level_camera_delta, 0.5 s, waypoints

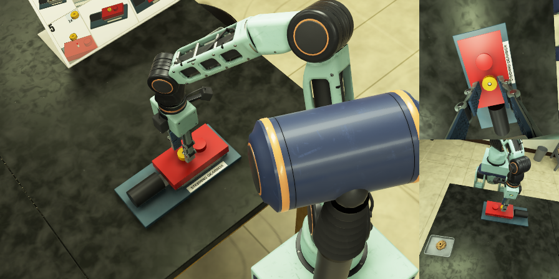R -168 1196 790, 0 100 0, 65 0 -76, 39. Base. Camera 1295, -7 83 56, 100 9 0

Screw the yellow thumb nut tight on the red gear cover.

R500500500500380500500 B500500500
